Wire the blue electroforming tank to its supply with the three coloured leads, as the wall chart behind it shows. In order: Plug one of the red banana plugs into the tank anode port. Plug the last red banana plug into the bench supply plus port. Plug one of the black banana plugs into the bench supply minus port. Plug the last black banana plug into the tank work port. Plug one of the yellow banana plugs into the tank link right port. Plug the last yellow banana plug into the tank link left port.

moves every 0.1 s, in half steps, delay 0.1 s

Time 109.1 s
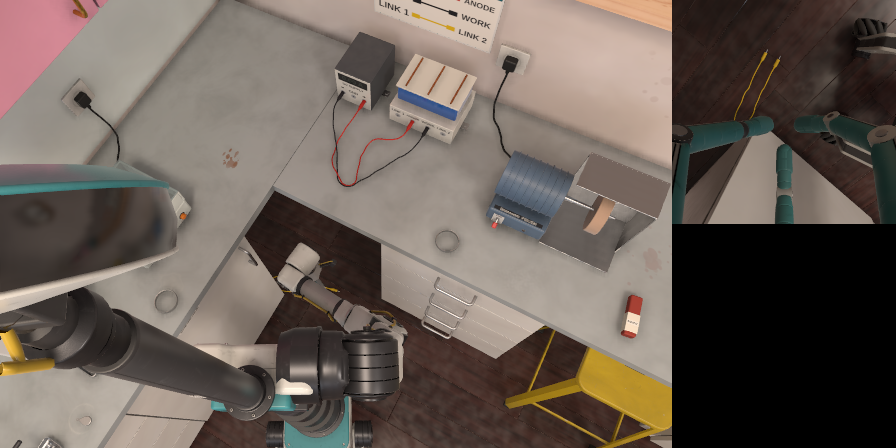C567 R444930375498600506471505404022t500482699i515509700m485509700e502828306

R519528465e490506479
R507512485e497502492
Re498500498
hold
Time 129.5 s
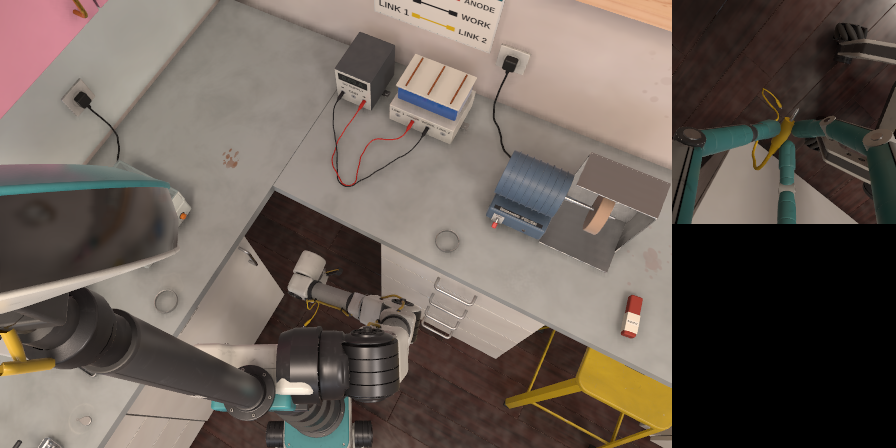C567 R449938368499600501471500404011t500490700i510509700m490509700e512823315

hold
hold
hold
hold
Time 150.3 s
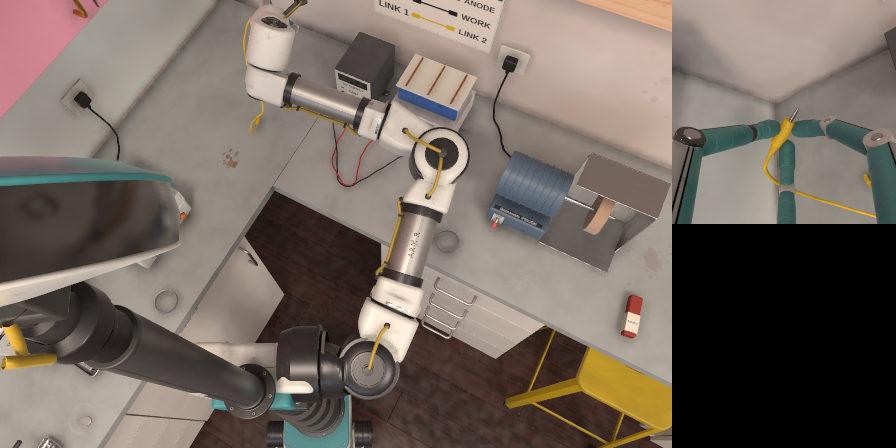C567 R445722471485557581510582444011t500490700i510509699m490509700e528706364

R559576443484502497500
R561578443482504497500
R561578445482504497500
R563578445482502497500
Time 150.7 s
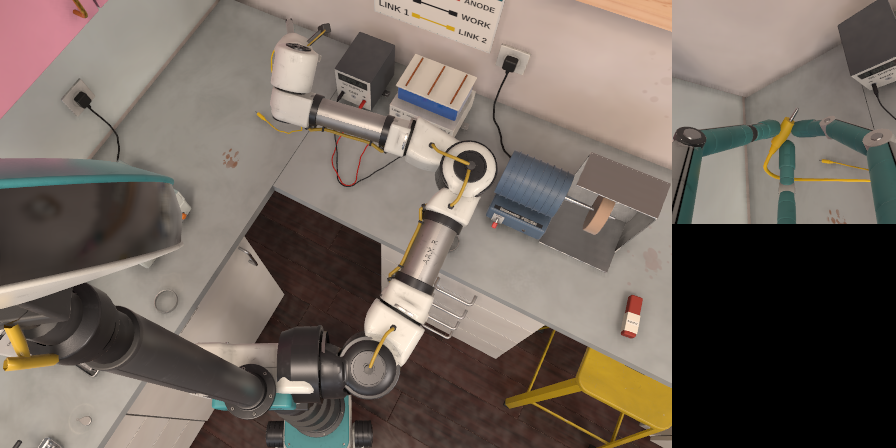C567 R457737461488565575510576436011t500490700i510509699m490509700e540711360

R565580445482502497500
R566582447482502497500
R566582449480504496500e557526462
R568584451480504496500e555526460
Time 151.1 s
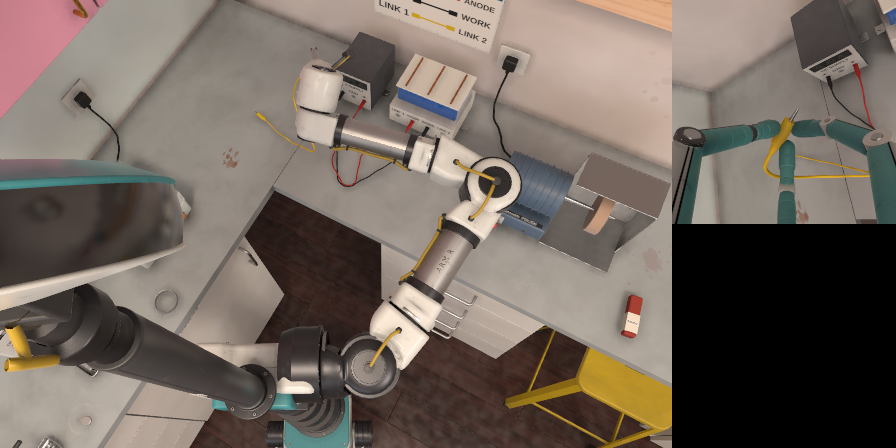C567 R470753451490572568511569429011t500490700i510509699m490509700e551717354

R570582451480504498500e556526456
R574584452480502498500
R576584454478502496500
R576584456478502496500
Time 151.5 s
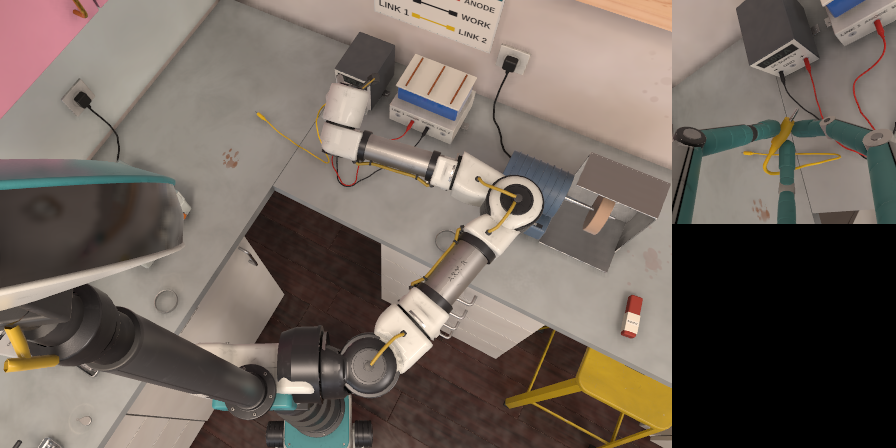C567 R483769442492580559510560420011t500490700i510509699m490509700e561722347

R576586458478502496500
R577586460478504498500
R579586462478504498500
R581584466476504496500
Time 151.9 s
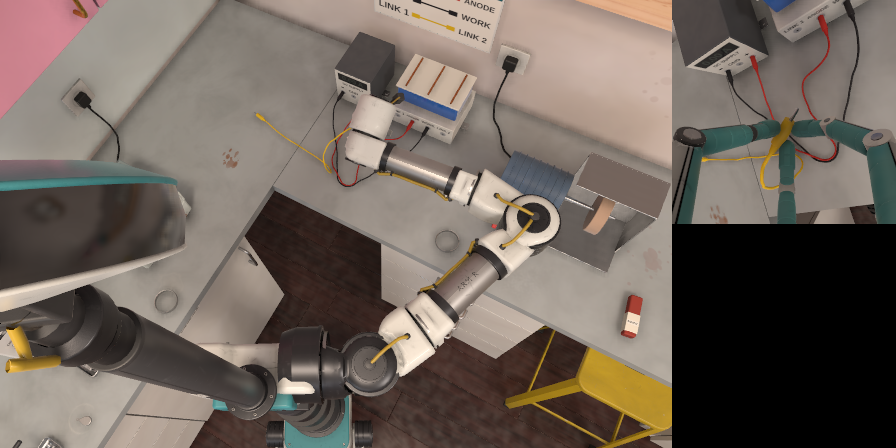C567 R498786434495588548509548413011t500490700i510509700m490509700e568727339

R583584469476502496500e527518464
R583582471476502496500e527518466
R582580473478502498500e523516468
R582578477478502498500
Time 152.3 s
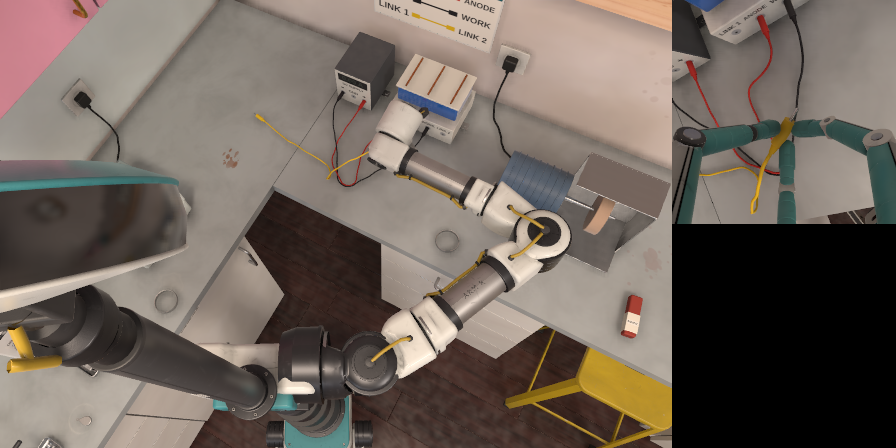C567 R514802428497594535509535407011t500490700i510509700m490509700e573731333

R580576480478502496500
R578574482478502496500
R574574484478500496500
R569570488480500498500
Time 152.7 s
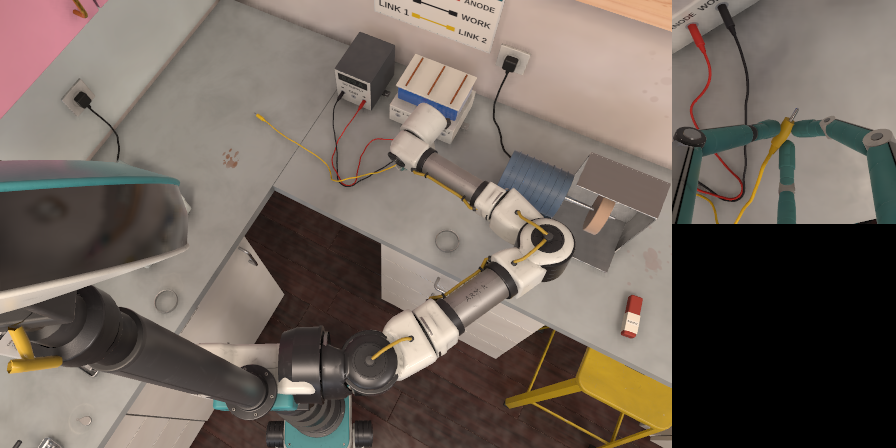C567 R529816424498598521508522403011t500490700i510509700m490509700e576735330

R563568491482500499500
R555562494484502499500
R546556496486500497500
R541548495488500497500
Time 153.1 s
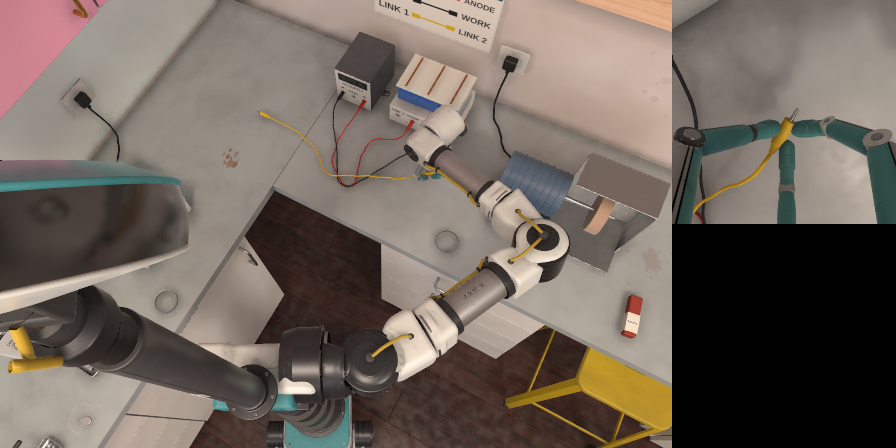C567 R540829422499599510508510401011t500490700i510509700m490509700e575738331

R534542497492500497500e491510513
R526534498494500498500
R518530497496500500500
R510524497
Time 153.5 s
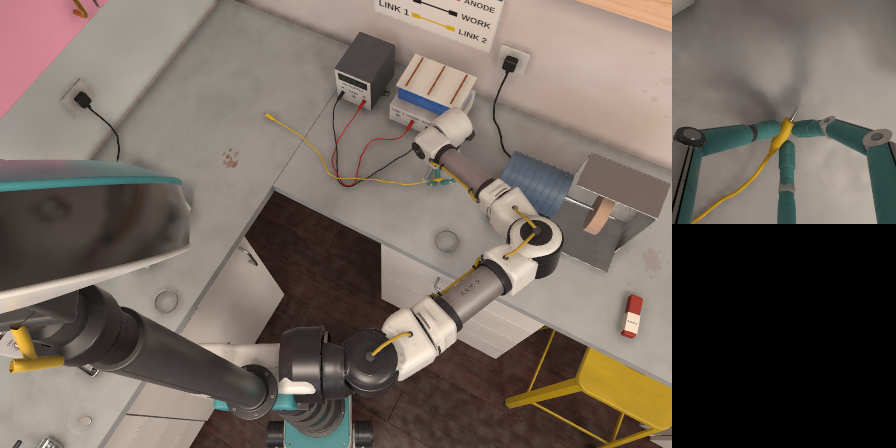C567 R547837422500600504508504400011t500490700i510509700m490509700e573740333

R506520496498500500500
R502512498
R500508498
hold
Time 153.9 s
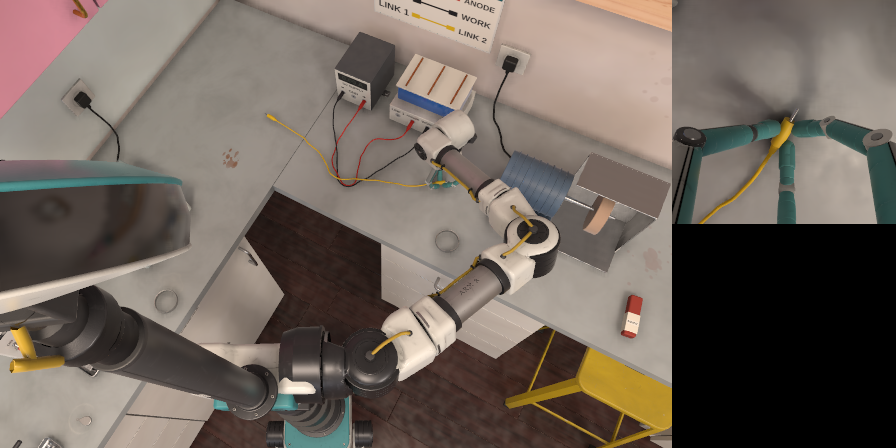C567 R548841422500600503508503400011t500490700i510509700m490509700e572742334

hold
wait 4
R498496500
hold
hold
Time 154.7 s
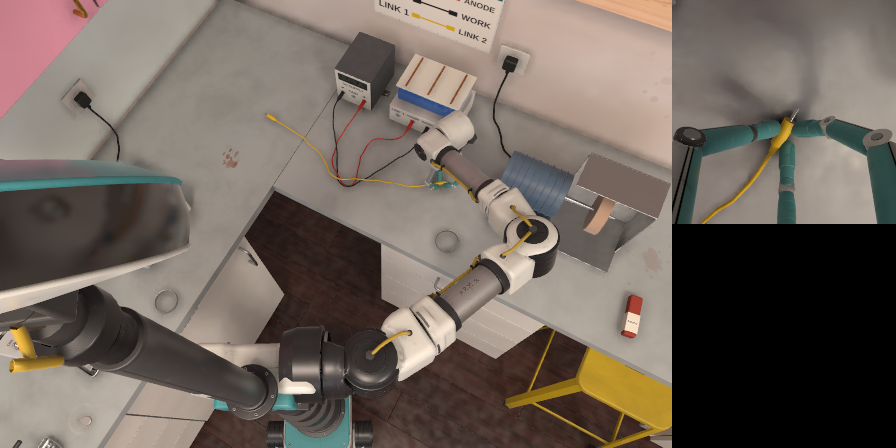C567 R548842422500600503508503400011t500490700i510509700m490509700e572742334

R498496498
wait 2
Rt500501500i500498500m500498500
Rt500499500i500500501m500500501
Ri501500500m499500500
Rt500500499i502501499m498501499
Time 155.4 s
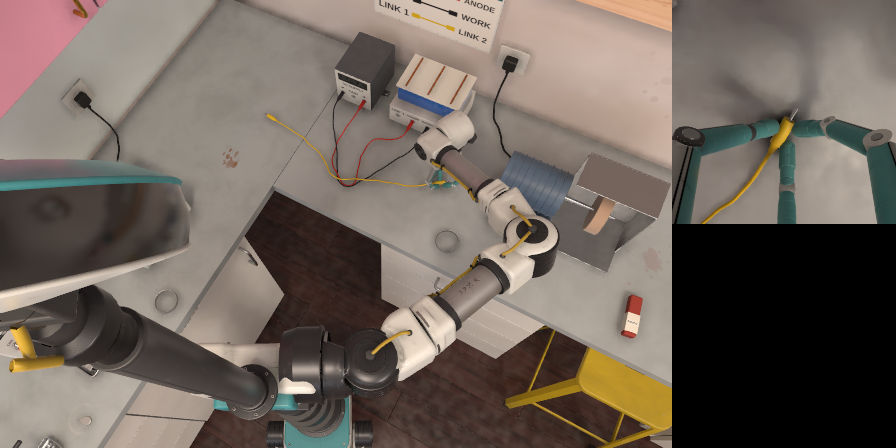C567 R548841422500600503508503400013t500488701i510509700m490509700e572742334

Rt500499499i503501499m497501499
Rt500498500i503501500m497501500
Rt500491499i508502500m493503500
Rt500490499i509503500m492502500
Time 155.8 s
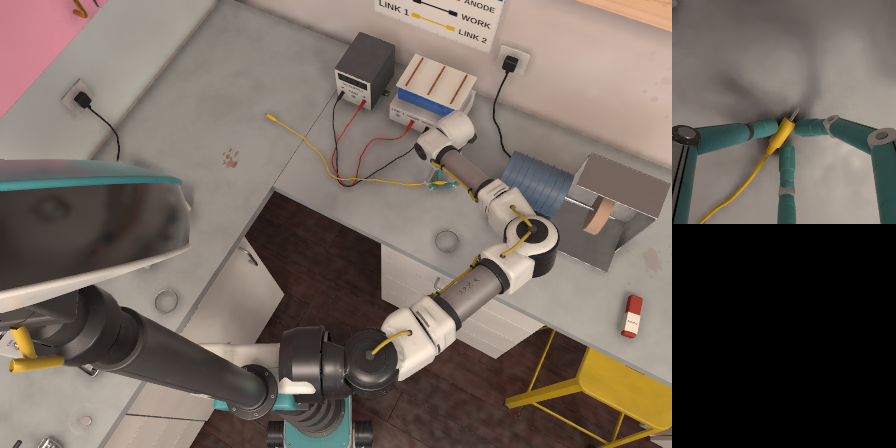C567 R548841422500600503508503400018t500486700i513511699m488511699e572742334

Rt500494499i506501500m495500500
Ri501499500
hold
hold
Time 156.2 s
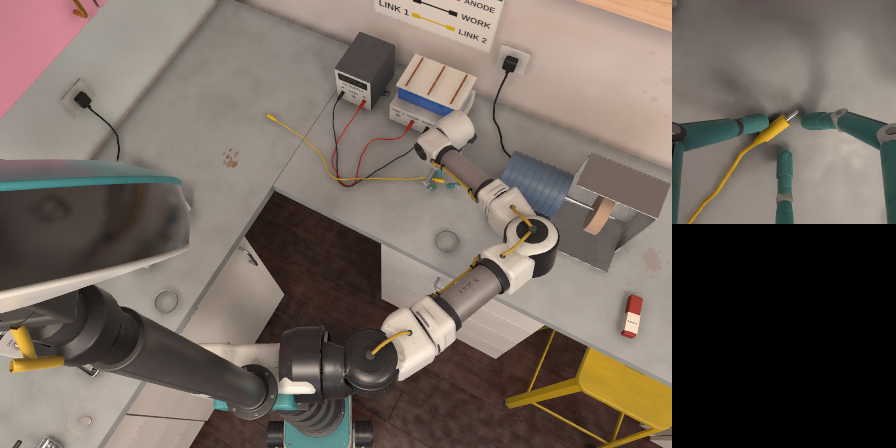C567 R548841422500600503508503400034t500477699i521512699m481512699e572742334

R496484498
R496460498502502500500
R496448496506510500500
R495454492514522499500
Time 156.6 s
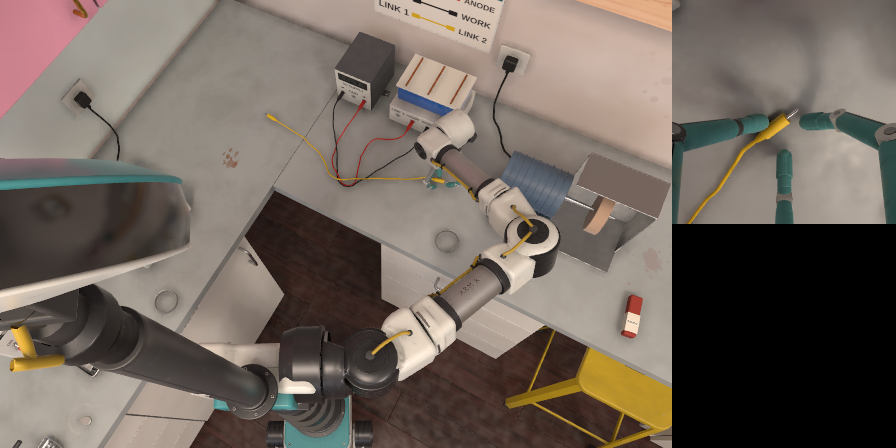C567 R548839422500600503508503400033t500477699i520511699m481512699e573741334

R493470489520534500500
R491480489524540498500
R489486491524542498500
R487488491527544494500
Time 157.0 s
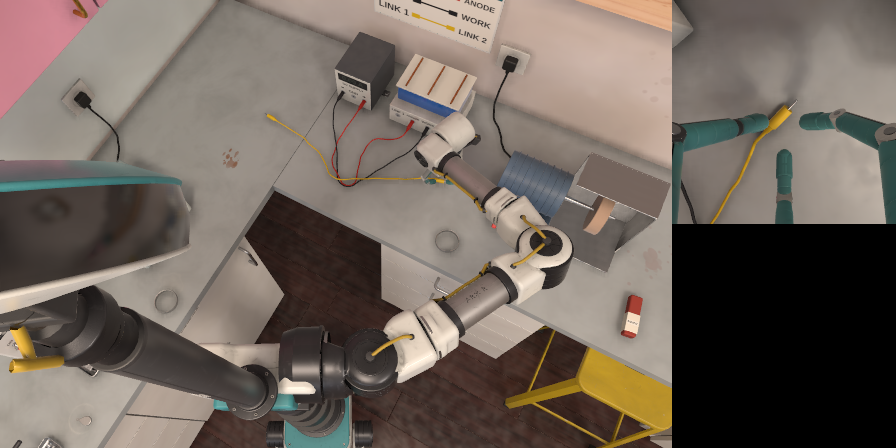C567 R548833421501599512494512401033t500477699i520511699m481512699e577740327

R487490489527546492500e514500473
R485490489527548490500e510502481
R485490491527550488500
R483494491527554484500
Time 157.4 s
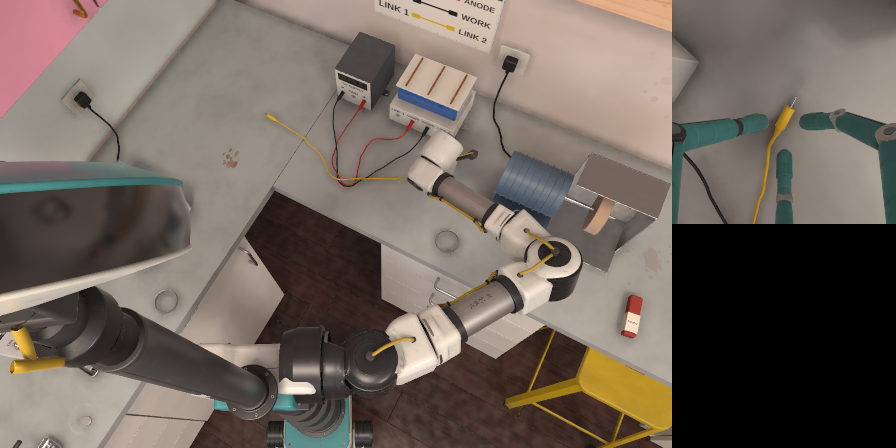C567 R546831421512595528465531412033t500477699i520511699m481512699e580740322

R481498492530556480500
R478500494528558478500
R478506494526558474500
R478512496524558472500
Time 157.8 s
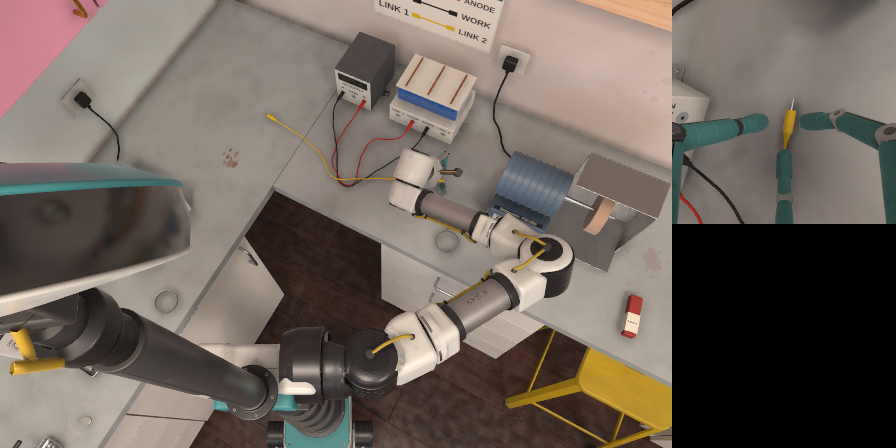C567 R545830420534587536442549435033t500477699i520511699m481512699e577744326

R478516496523560470500
R480518498519560467500
R480518498515558467500
R482516501511552469500
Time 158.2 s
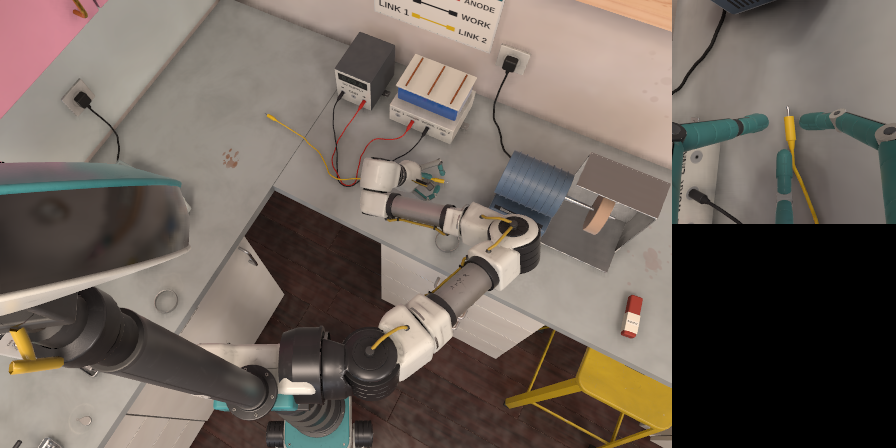C567 R544832419561574530434568467033t500477699i520511699m481512699e565752341

R484512499508544473500e417536563
R488510499506536478500e432520549
R492504497503524484500e451508534
Re474502518
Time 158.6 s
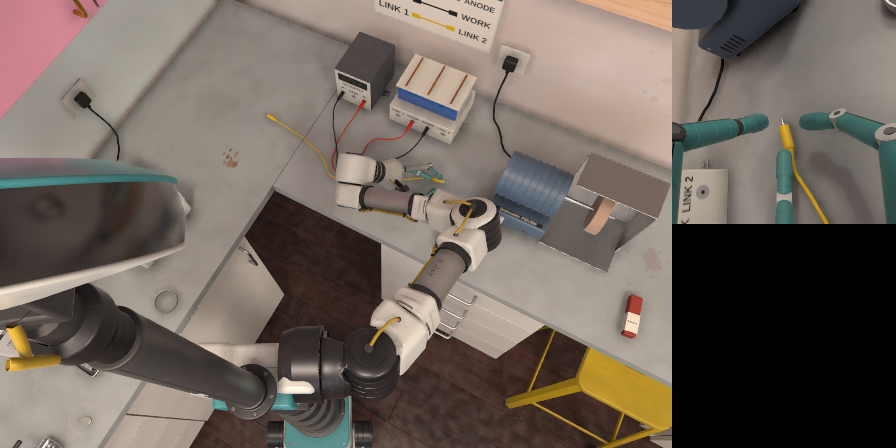C567 R542834419579560513441580489033t500477699i520511699m481512699e550759353

R498498498
hold
hold
hold
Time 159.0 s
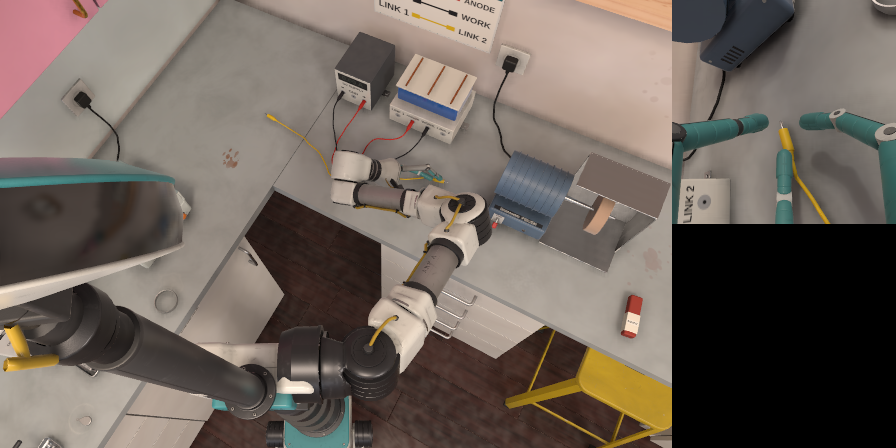C567 R542835418582557509443582493033t500477699i520511699m481512699e547759356

hold
R500500504500508500500t500502500i498499500m502498500e487492511
R501504510500518500500t500504500i496498500m504497500e472486522
R504508520500528500500t500504500i496498500m504497500e453482534
R506510523500532500500t500504500i496498500m504498500e447488534
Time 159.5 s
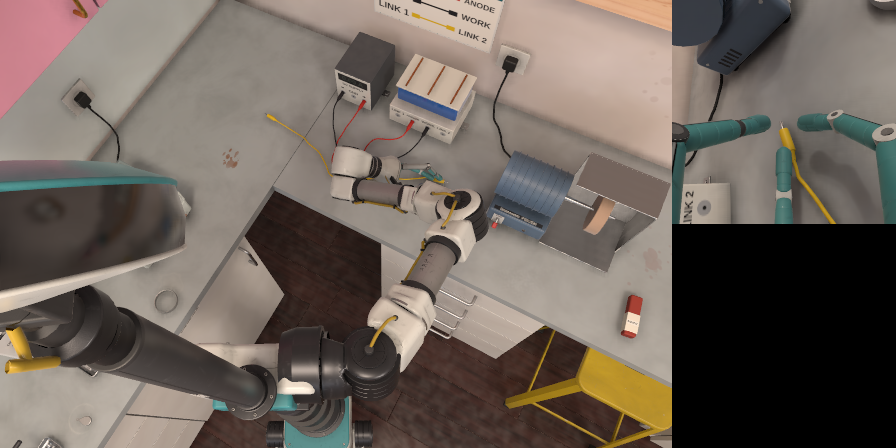C567 R543835420582557504443582496026t500480699i517510699m484509699e545758357

R506508523502532500500t500503499i497498499m504498499e447496530
R505508518502530502500t500512496i486491494m515492494
R505506516502528502500t500501500i498499500m503499500
R505506516500526500500t500506498i491495497m509495497
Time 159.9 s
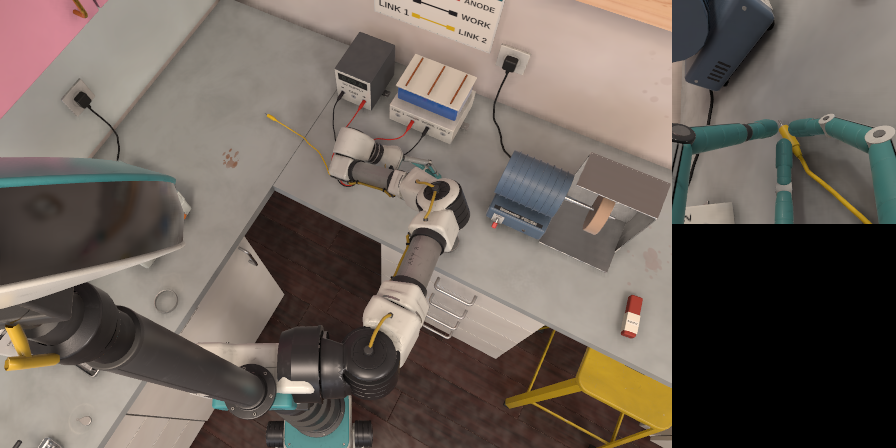C567 R544838423581558488443582508003t500490697i507504696m495503696e535757363

R505508514500522500500t500495502i506504503m492504503
R505510510500518500500t500496502
R505514506502512500500
R504516500
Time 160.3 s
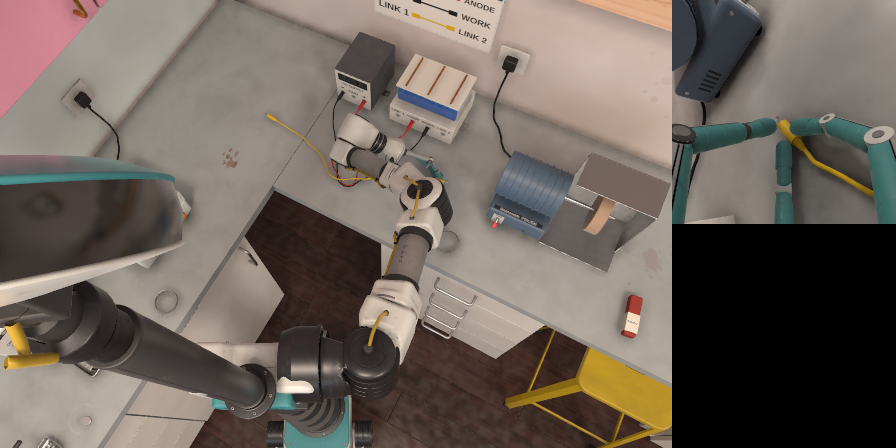C567 R545840425578558476445582516016t500485699i512507699m488507699e527760366

R502512496
R500504496
Ri501502501m500502501
Rm500503501
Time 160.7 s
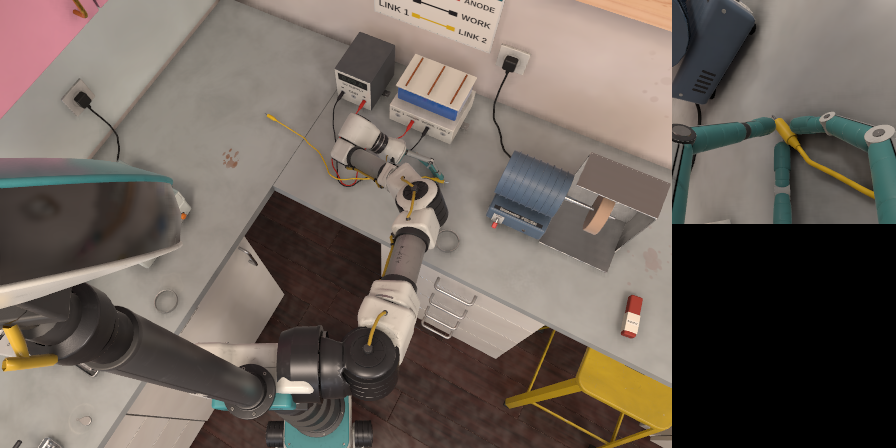C567 R546842425578558476445582517016t500484699i513506699m487505699e524762366

Ri501503501
Ri491497501m509497500
Ri490498502m511498501
Ri489499502m511500502
Ri484500499m515500500
Ri480500495m519501496
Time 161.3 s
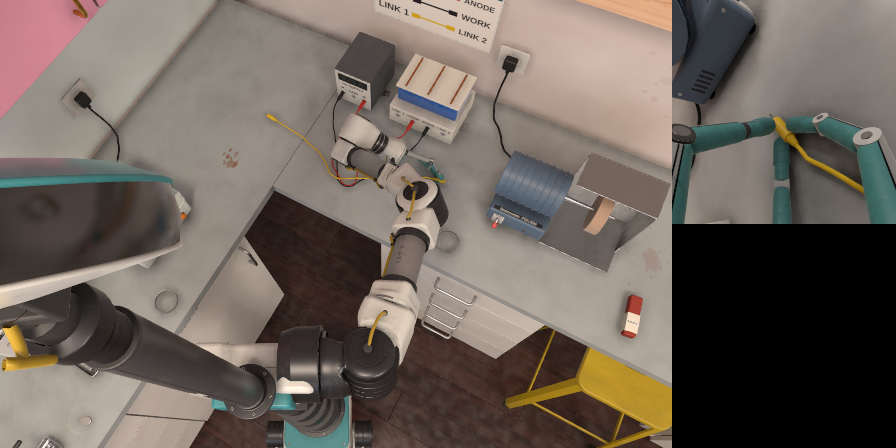C567 R546842425578558476445582517012t500484699i510503702m490503702e525762366

Ri480503493m520502493
hold
hold
hold
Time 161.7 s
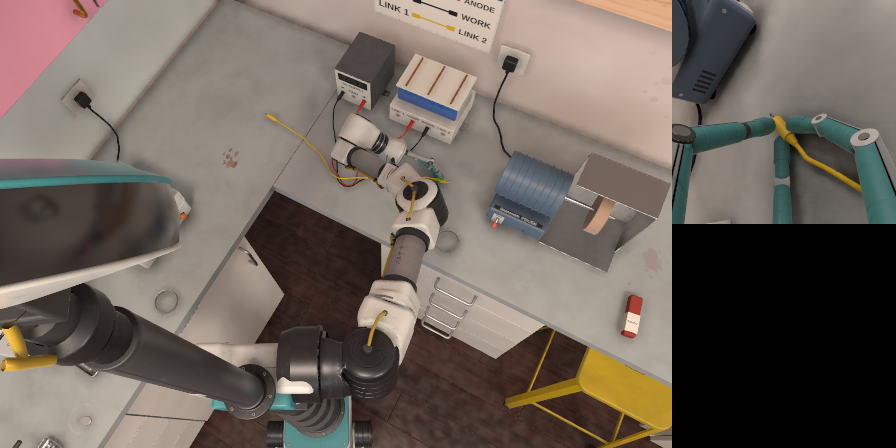C567 R546842425578558476445582517011t500484699i510503703m491503703e525762366

hold
R498478498
R498454498500496500500
R496428502500484500500e540438497
R496420502500470500500e552422496
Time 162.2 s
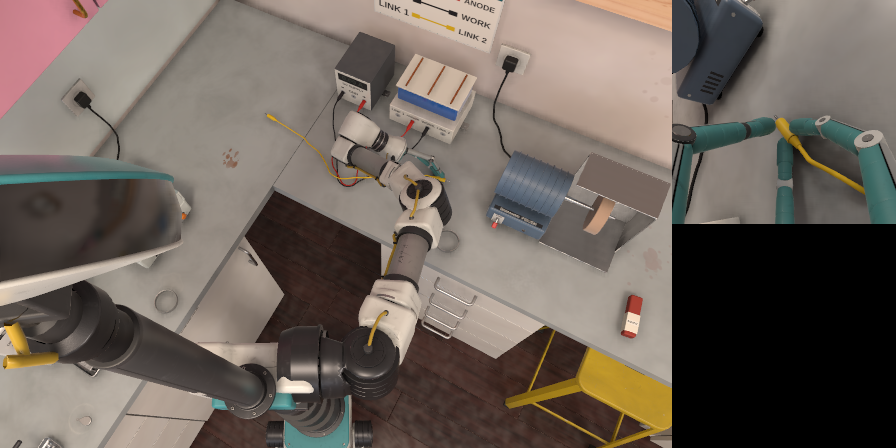C567 R546837425578558477445582516013t500484699i510507703m491507703e526760366

R494432505500458500500e557428489
R493456507500450500500e560452479
R493478509500446500500e554468478
R493490511500446500500
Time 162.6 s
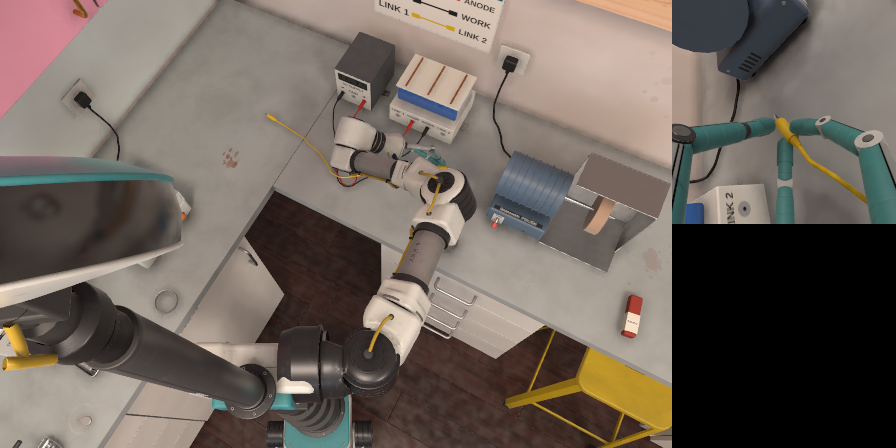C567 R545827429582558499442582501013t500484699i510507703m491507703e537747364

R495498512500446500500
R495498512500446500500e557494464
R497500512500446500500
R497498512500446500500
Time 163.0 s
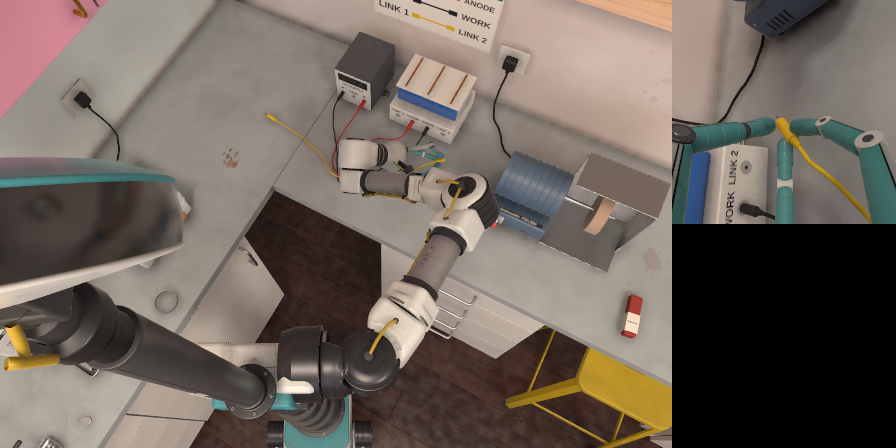C567 R545827432578558523444582484013t500484699i510507703m491507703e547744359

R497498514500444500500
R499500514500444500500e567506441
R501500514502444500500e570520431
R503502514502446500500e568520427
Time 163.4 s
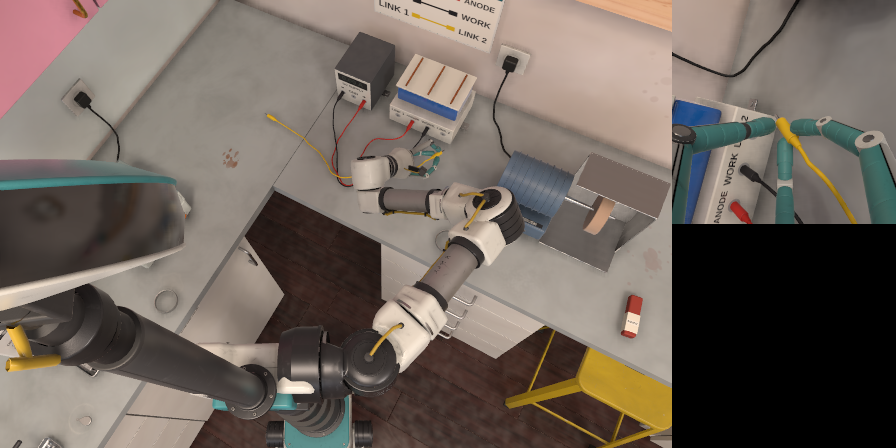C567 R543827437566558548453581466013t500484699i510508703m491507703e558742350

R506508521502450500500e555516436
R510518527502456500500e545520443
R514522529502468500500e529520460
R514524525500478500500
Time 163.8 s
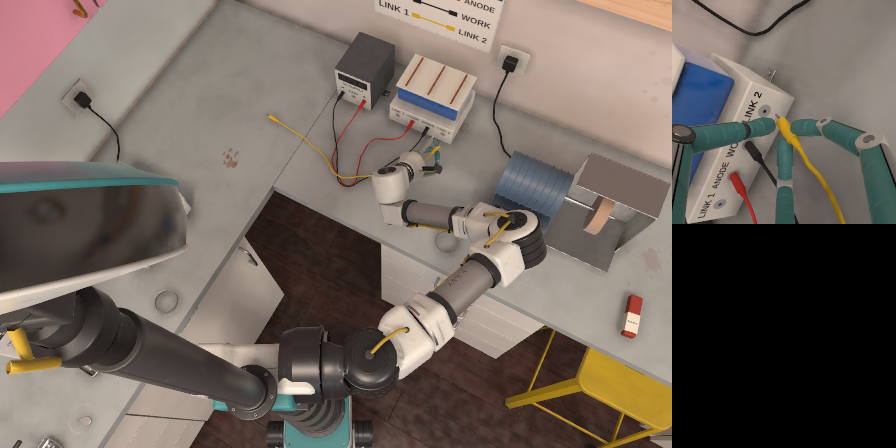C567 R544829442548558566466582453014t500484699i510508703m491506703e568746339

R509516515500488500500
hold
hold
hold
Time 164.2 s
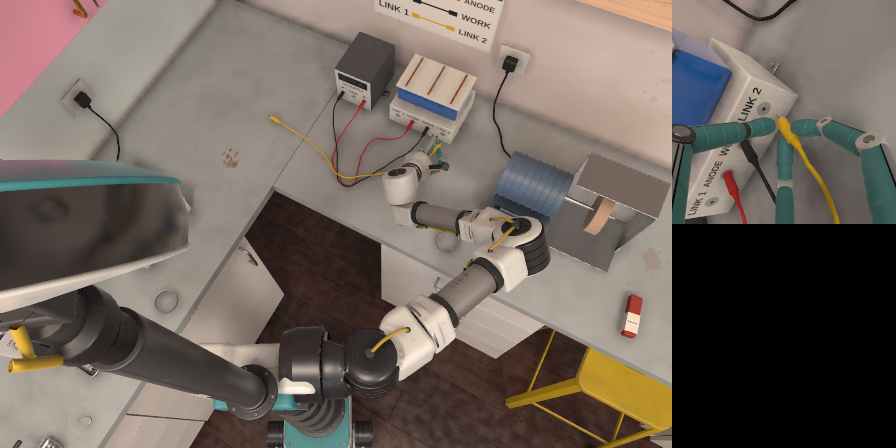C567 R545833446541558570471582450014t500484699i510508703m491506703e570748336

R500498502504492498500
R501498508508486497500
R505498508508484495500
R503496508506488496500
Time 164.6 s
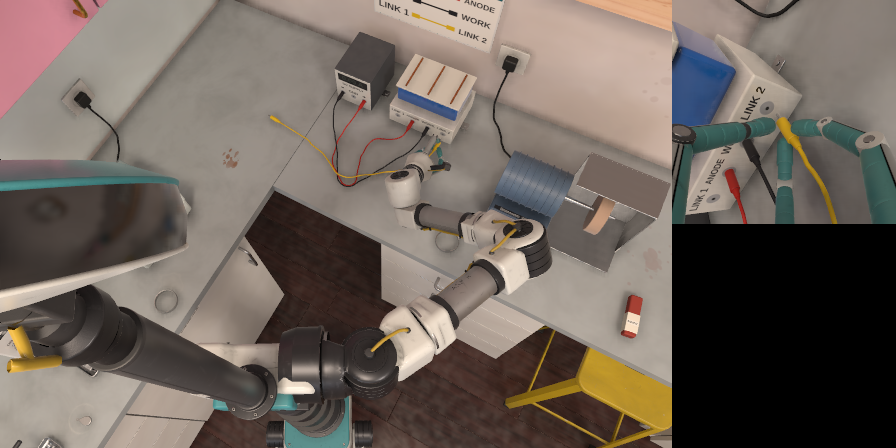C567 R545833447539556573473583451014t500484699i510509703m491506703e571748335

R502496506504492498500
hold
hold
R498498498
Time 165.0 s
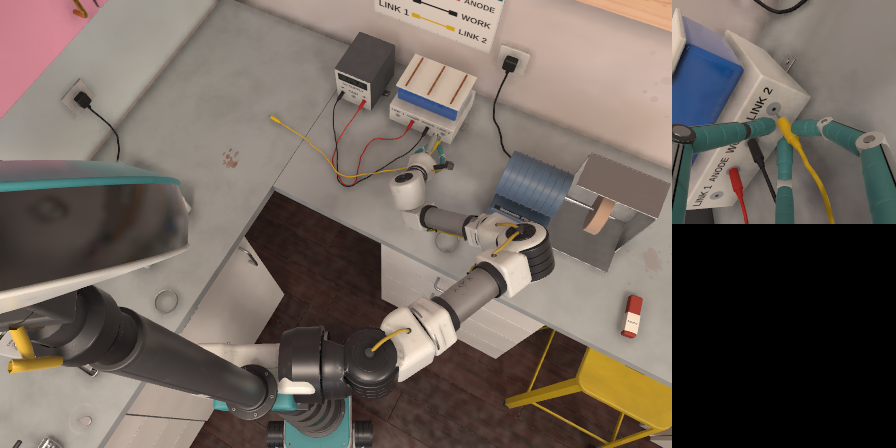C567 R546832449535553577478585452014t500484699i510509703m491506703e572749334

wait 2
R500496500
R502494500
R502494502
R502494502
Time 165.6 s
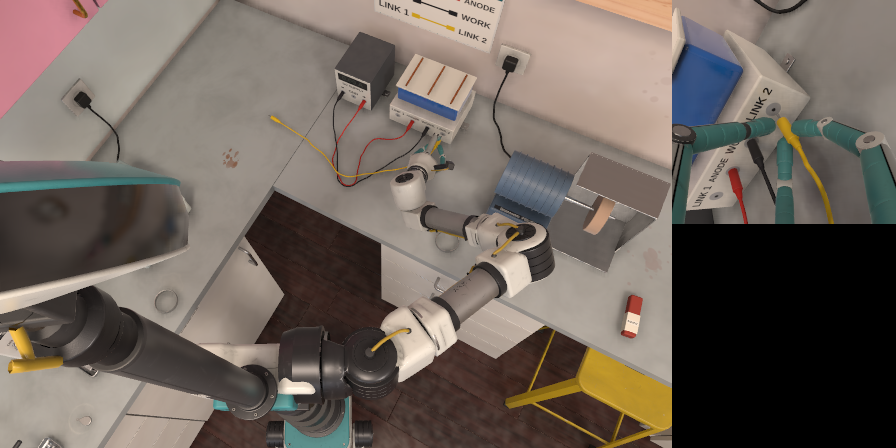C567 R546833449535553577477585452014t500484699i510509703m491506703e572749333

R502496504
R502496506
R504496506
R504496506
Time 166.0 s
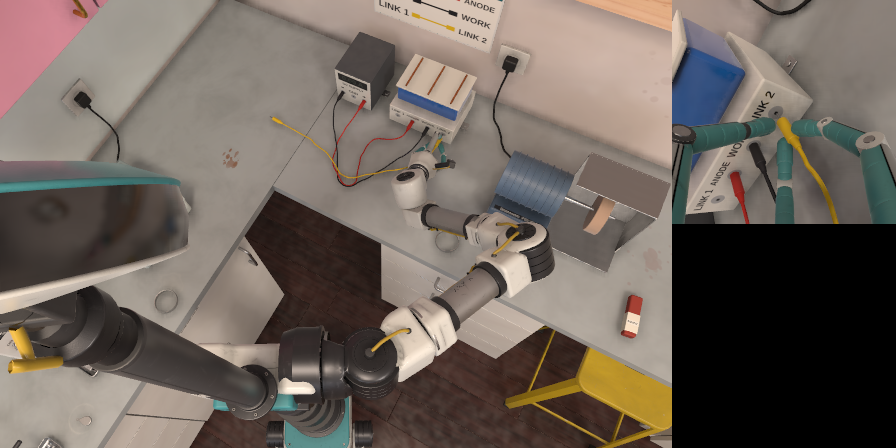C567 R547832450535553577477585452014t500484699i510509703m491506703e572749334

R504496504
R504494504
R505494506
R505494508
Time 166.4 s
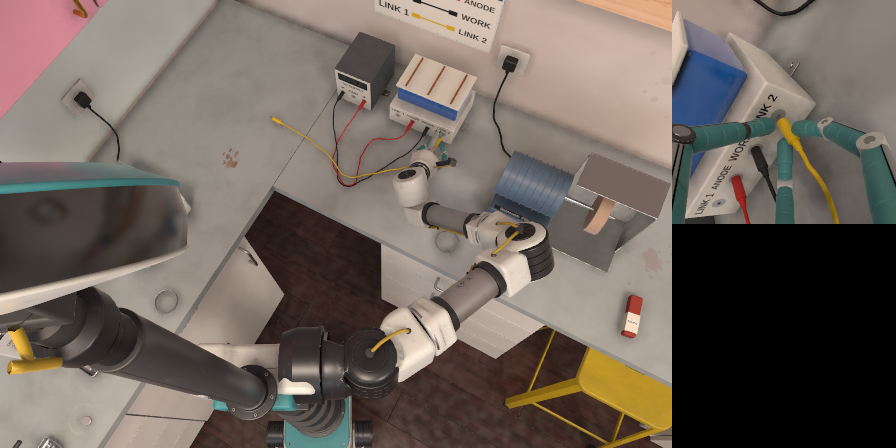C567 R548832451535553577478585452014t500484699i509510703m490507703e572748334

R507496509
R507496509
hold
R504496504
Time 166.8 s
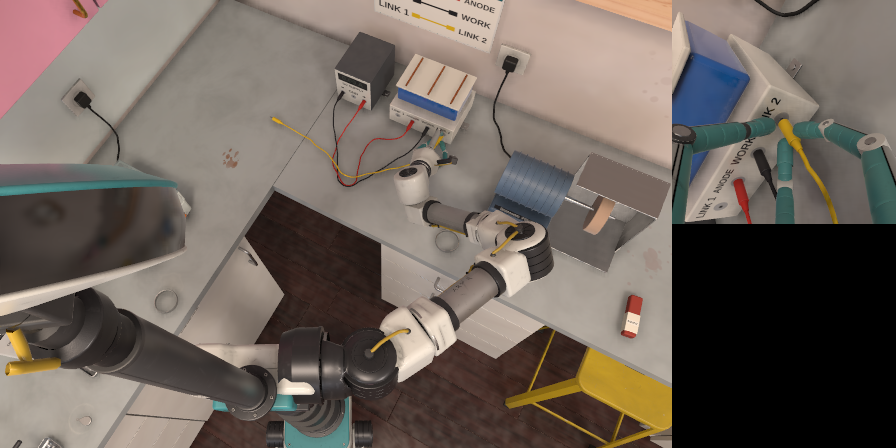C567 R548832452535553577478585452015t500484699i509512703m490507703e572748334

R504496504502500498500
hold
hold
R502498500i498492497m504497497
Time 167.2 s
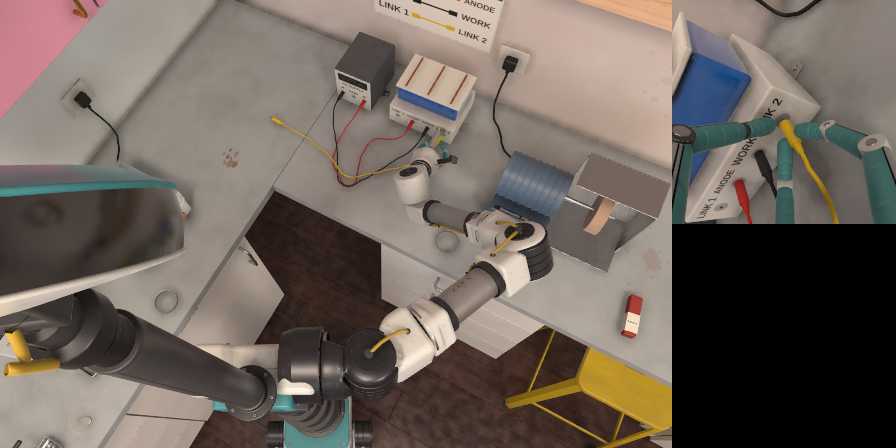C567 R548832452535553577478585452016t500484699i508513703m490507703e571748334

R500498496i499497499m501499499
R498498494i500501500m499501501
R495498492t500498500i500503501m499502501
R493504489506504496500t500497500i501503500m499502500
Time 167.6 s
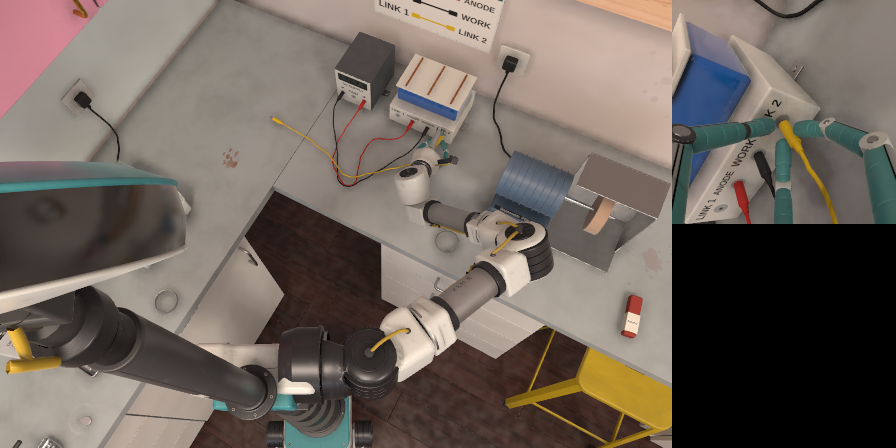C567 R549832452535553577478585452016t500484699i510512703m488506702e572749334

R489508487510508495500t500497500i502502500m499502500
R487514485515510491500t500496500i504501499m497504499
R485512485517510491500t500498500i505499498m495504498
R485514485517510489500t500501500i503496498m498501498
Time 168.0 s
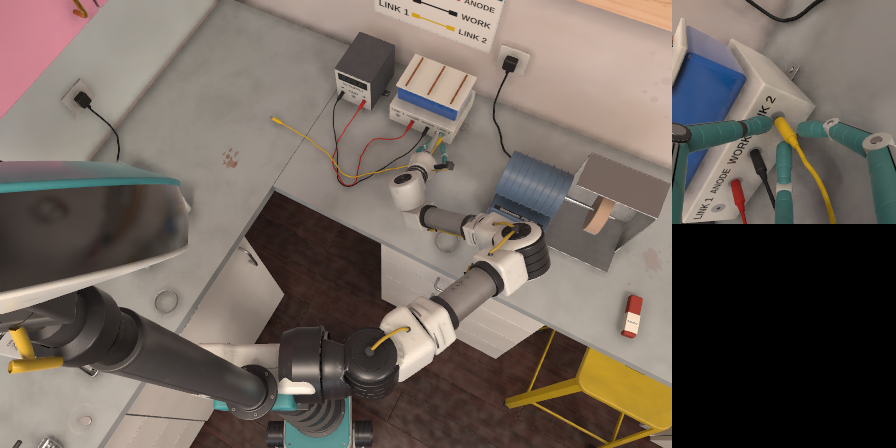C567 R548833451539548579479588457024t500480699i512514703m486509702e570751335

R485512487517510491500t500503500i501496498m501499498
R489508491t500504500i499496499m502498499
Rm502498499
hold
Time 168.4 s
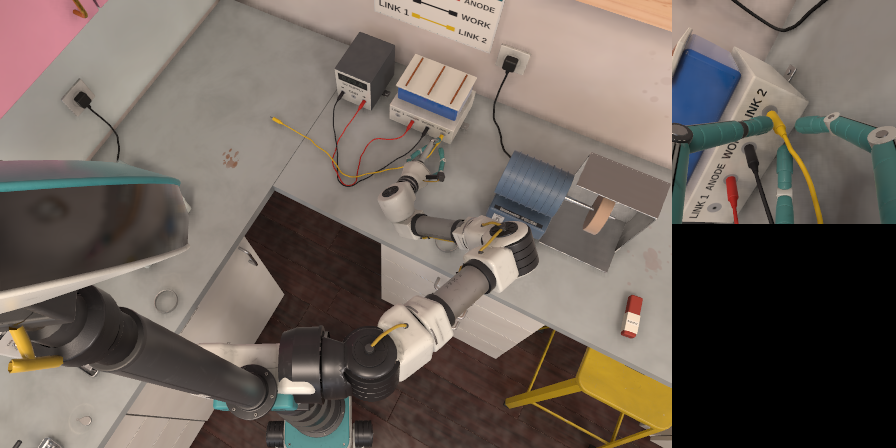C567 R546835449546538580481592467022t500483699i515509700m485509700e566757338

hold
Rt500502500i497498500m502499500
Rt500505500i495497500m504498500
Ri495497500m504498500
Rt500505500i495497500m504497500
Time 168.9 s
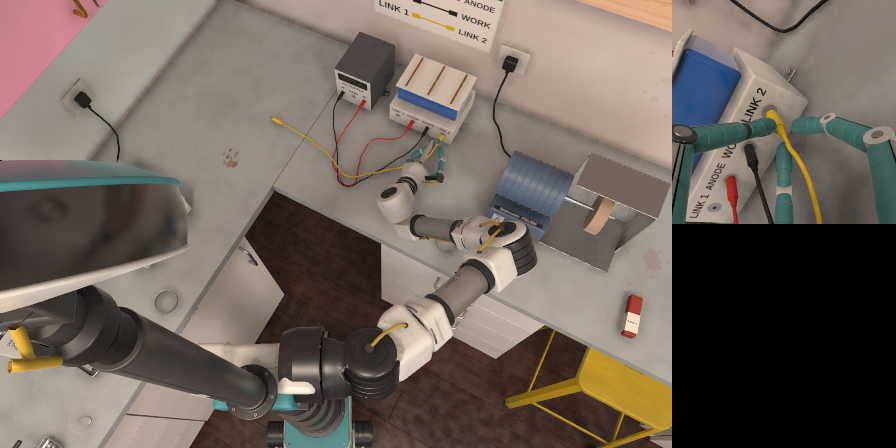C567 R546835449546538580481593468014t500486699i511507700m488507699e566757338

Rt500505500i495497500m504497500
Rt500505500i495497500m504497500
Rt500500499i499499499m504498500
Rt500506498i492495497m506497498
